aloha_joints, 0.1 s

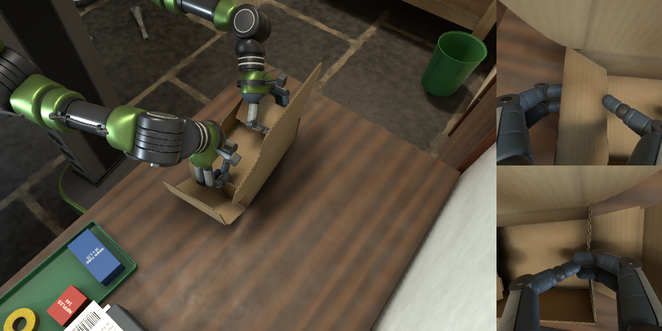R joints -8 7 93 43 -81 92, 553 -74 59, 25 8 -96, 1 -100 -8, 0, tips 0 -7 128, 12 1 128, -12 2 128. L joints -2 -2 95 46 -65 69, 574 126 42, 58 -4 -82, -2 -100 4, 46, tips 0 40 131, 12 -24 131, -12 -23 131. Torso joints 653. Base. Camera 799 -376 745, -27 44 -86, 85 53 1
[-0.043, -0.034, 1.661, 0.807, -1.139, 1.206, 0.36, 0.000, 0.040, 0.131, 0.012, -0.024, 0.131, -0.012, -0.023, 0.131, -0.132, 0.115, 1.626, 0.753, -1.417, 1.612, 0.00, 0.000, -0.007, 0.128, 0.012, 0.001, 0.128, -0.012, 0.002, 0.128, 0.653, 0.000, 0.000, 0.000]

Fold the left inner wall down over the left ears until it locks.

[0.027, 0.000, 1.626, 0.935, -1.268, 1.134, 0.24, 0.000, 0.046, 0.131, 0.012, -0.010, 0.124, -0.012, -0.009, 0.124, -0.121, 0.112, 1.618, 0.760, -1.420, 1.606, 0.00, 0.000, -0.006, 0.127, 0.012, 0.003, 0.130, -0.012, 0.005, 0.130, 0.652, 0.000, 0.000, 0.000]
